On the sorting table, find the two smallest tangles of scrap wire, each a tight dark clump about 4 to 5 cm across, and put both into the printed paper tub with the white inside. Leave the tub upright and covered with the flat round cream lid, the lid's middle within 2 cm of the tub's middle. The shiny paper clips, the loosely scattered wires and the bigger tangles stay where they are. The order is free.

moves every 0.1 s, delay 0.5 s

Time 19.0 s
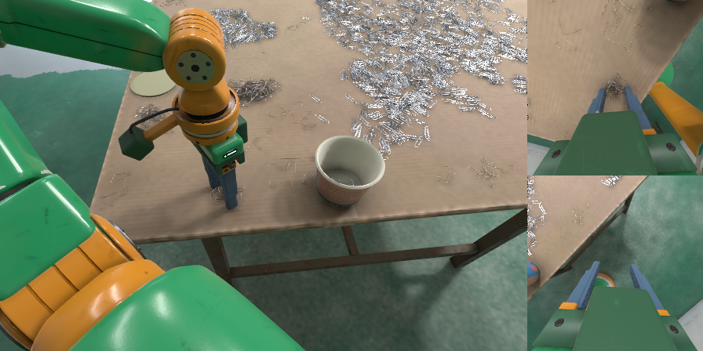C554 R594560275519596520573500431056e584525218 L484595309500600500560500420035e436520296

L542481502503514491500
L550489503503513491500
L553496502503512491500
L552501501503512491500e529499518
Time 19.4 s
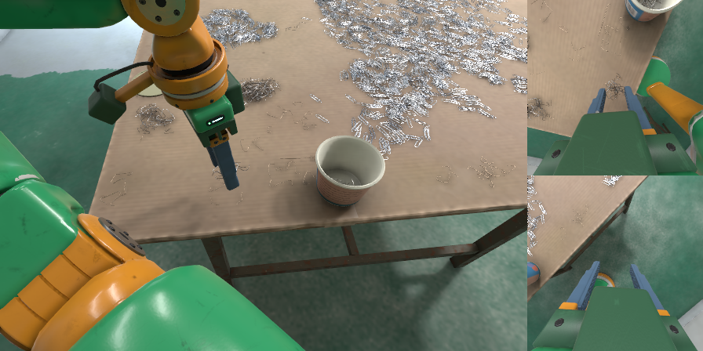C554 R594560275519596520573500431056e585525218 L487579309511599503547498412035e432520292

L548504502503512490500e526506521
L538505501503509491500e519507517
L527504500502507493500e513508512
L516502500501504495500e508506507
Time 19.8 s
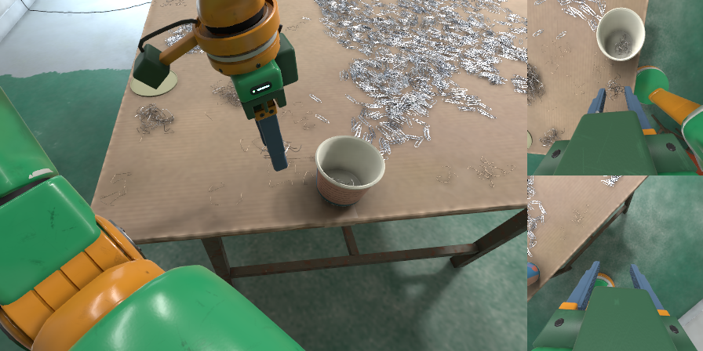C554 R594560275519596520573500431056e584525218 L506572311524597505528498404035e441514293

L508501500501502497500
hold
hold
L500500499500500499500
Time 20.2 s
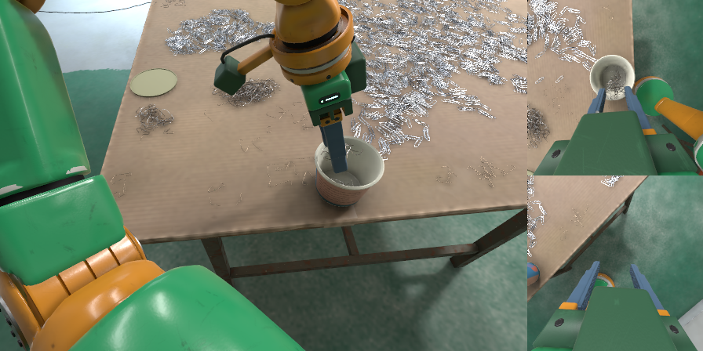C554 R594560275519596520573500431056e584525218 L525574312534594504514500401035e453514300

hold
L500502500
L502509502
L504516504
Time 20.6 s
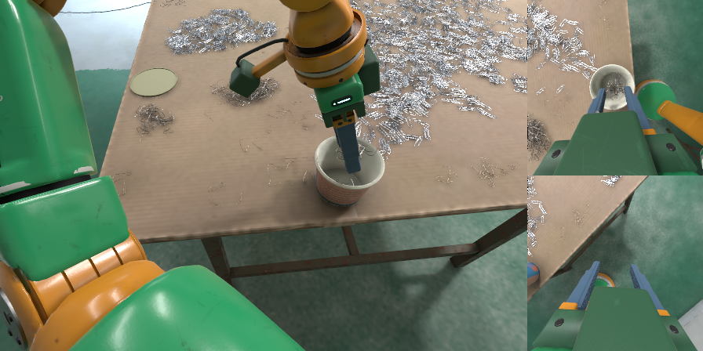C554 R594560275519596520573500431056e584525218 L528574312537593504511500401035e455515302

L505521504e508508509
L505522502e507511511
L503518500
L502512499
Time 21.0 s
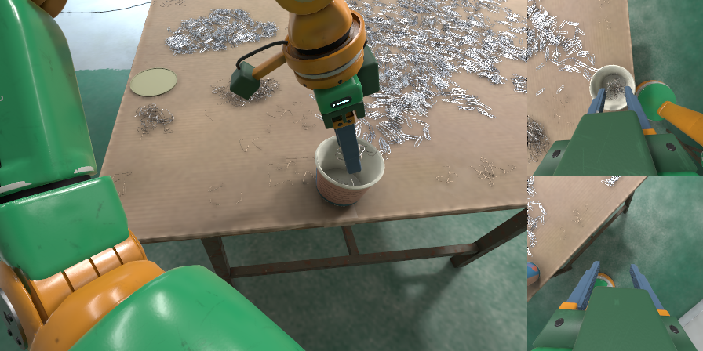C554 R594560275519596520573500431056e584525218 L528575312538592504511500401035e455515302

L501506499
hold
hold
hold
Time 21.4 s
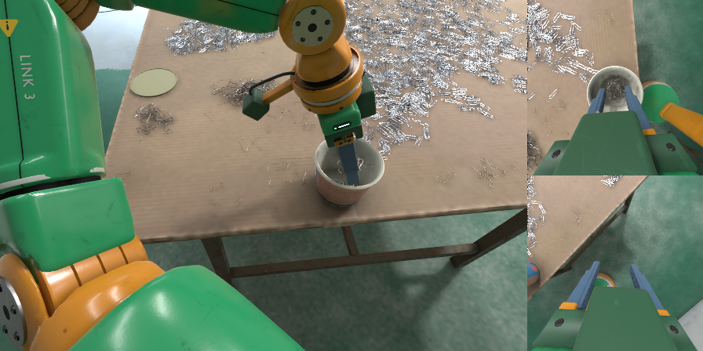C554 R594560275519596520573500431056e584525218 L531584314537593504511500401035e458519306

hold
L499499499500500500505
L498496499
L494486499
L489476499
L487471498
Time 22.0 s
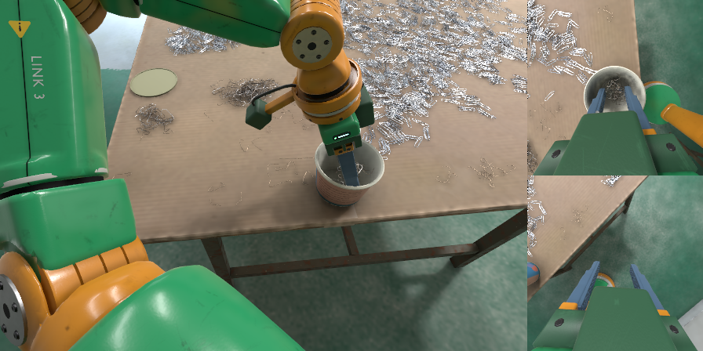C554 R594560275519596520573500431056e584525218 L531587314538593504511500401035e459519307

L488472498
L492483498
hold
hold
